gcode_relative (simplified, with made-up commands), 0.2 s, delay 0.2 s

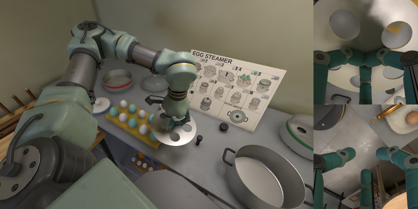R 351 -347 218, 0 0 -100, 41 -91 0, 36, tips 0 -26 146, 22 13 147, -22 13 147. L 379 216 140, 0 0 -100, 44 90 0, 0, tips 0 6 131, 8 -5 132, -8 -5 132. Base. Head 40 44. Camera 88 52 566, 55 46 -70, 64 -77 0

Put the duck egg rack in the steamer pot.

T1 G91 G1 X0.0 Y-0.3 Z-0.1 A0.0 B0.0 C0.0 S35.4
T2 G91 G1 X9.0 Y-42.4 Z0.0 A-0.1 B-0.2 C-1.4 S7.7
